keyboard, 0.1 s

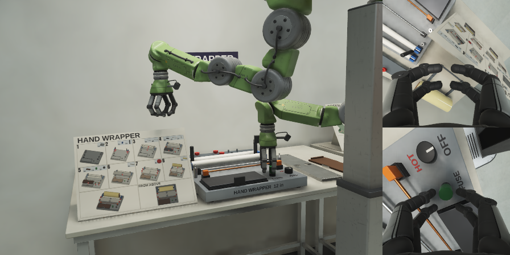R 298 375 1257, 1 100 1, -12 1 -99, 38, tips 18 -27 146, 18 27 146, -18 27 147, -18 -27 147. L -120 151 1270, 0 100 0, -61 0 -80, 14, tips 18 15 131, 18 -15 131, -18 -15 130, -18 15 131. Base. Camera 462, -1 15 99, 100 4 0

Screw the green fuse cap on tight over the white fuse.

R> d1 s3 q11 x1
